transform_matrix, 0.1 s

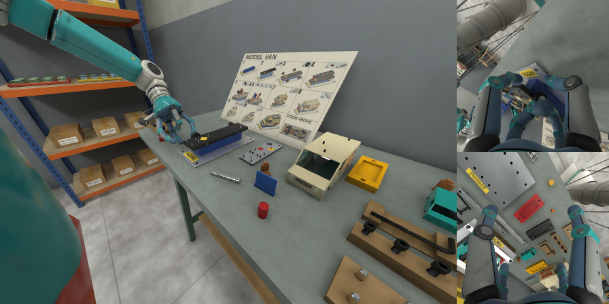R 354 -276 253, 0 0 -100, 0 100 0, 126, tips 0 -73 123, 72 0 123, 0 72 123, -72 0 123. L 360 434 51, -4 -72 -70, 4 70 -72, 0, tips 0 30 123, 30 0 123, 0 17 79, -32 0 123. Base. Head 42 32. Camera 143 59 251, 64 56 -53, 66 -75 0
right matrix: -1.000 0.000 0.002 0.354 0.000 1.000 -0.002 -0.276 -0.002 -0.002 -1.000 0.253; gripper: 0.126; thumb: 0.000 -0.073 0.123; index: 0.072 0.000 0.123; middle: 0.000 0.072 0.123; ring: -0.072 0.000 0.123
left matrix: -0.998 0.044 -0.040 0.360 0.059 0.695 -0.716 0.434 -0.003 -0.717 -0.697 0.051; gripper: 0.000; thumb: 0.000 0.030 0.123; index: 0.030 0.000 0.123; middle: 0.000 0.017 0.079; ring: -0.032 0.000 0.123
base: 0.000 0.000 0.000
head: 0.725 0.557

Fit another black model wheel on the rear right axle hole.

right matrix: -1.000 -0.001 0.002 0.354 -0.001 1.000 -0.003 -0.276 -0.002 -0.003 -1.000 0.253
left matrix: -0.998 0.044 -0.041 0.360 0.060 0.696 -0.716 0.435 -0.003 -0.717 -0.697 0.051; index: 0.030 0.000 0.122; middle: 0.000 0.018 0.079
